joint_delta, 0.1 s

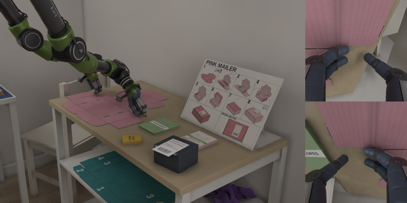R joints -21 25 45 -53 -86 -45, 608 -158 825, 30 -22 -93, 12 97 -19, 29, tips 0 -24 145, 12 22 147, -12 23 146. L joints -8 22 48 -61 -74 -55, 631 282 826, 31 26 -91, -4 97 26, 29, tips 0 24 145, 12 -21 147, -12 -23 146. Torso joints 756. Base. Camera -410 -1415 1481, 61 71 -35, 76 -65 0

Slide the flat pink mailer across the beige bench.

R484438590503468482504t500500500i500507502m500500500 L497435590506482475504t500500500i500492502m500500500 B500500500
